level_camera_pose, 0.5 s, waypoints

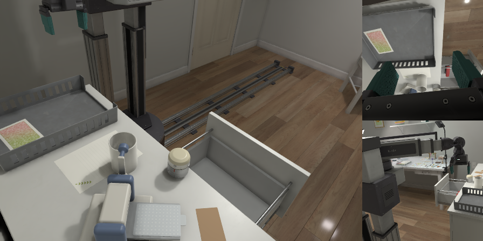R -326 280 761, -1 100 -6, 66 6 75, 94. Camera 778, 5 63 78, 100 -8 0
R419570440499600494566506575094

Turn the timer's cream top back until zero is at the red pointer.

R442569425479598505521500598094
